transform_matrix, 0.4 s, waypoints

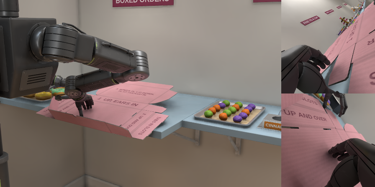R 434 63 863, 26 0 -96, 82 53 23, 81, tips 12 -12 103, 18 89 104, 3 90 105, -11 90 102, -24 88 86. L 611 257 897, 46 -44 -77, -28 75 -60, 60, tips 13 -3 105, 17 -75 105, 4 -76 105, -10 -76 102, -23 -78 91. Base. Camera -575 -910 1262, 81 54 -22, 55 -83 0
right matrix: -0.511 0.818 0.264 0.434 0.849 0.529 0.002 0.063 -0.138 0.225 -0.965 0.863; gripper: 0.081; thumb: 0.012 -0.012 0.103; index: 0.018 0.089 0.104; middle: 0.003 0.090 0.105; ring: -0.011 0.090 0.102; little: -0.024 0.088 0.086
left matrix: -0.844 -0.277 0.459 0.611 -0.487 0.754 -0.441 0.257 -0.224 -0.595 -0.772 0.897; gripper: 0.060; thumb: 0.013 -0.003 0.105; index: 0.017 -0.075 0.105; middle: 0.004 -0.076 0.105; ring: -0.010 -0.076 0.102; little: -0.023 -0.078 0.091
base: 0.000 0.000 0.000

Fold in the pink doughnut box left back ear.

right matrix: -0.510 0.816 0.273 0.435 0.849 0.529 0.005 0.063 -0.140 0.234 -0.962 0.858; thumb: 0.014 -0.009 0.103; middle: 0.004 0.090 0.105
left matrix: -0.852 -0.261 0.454 0.607 -0.463 0.781 -0.419 0.231 -0.245 -0.568 -0.786 0.905; thumb: 0.013 -0.004 0.105; index: 0.017 -0.076 0.105
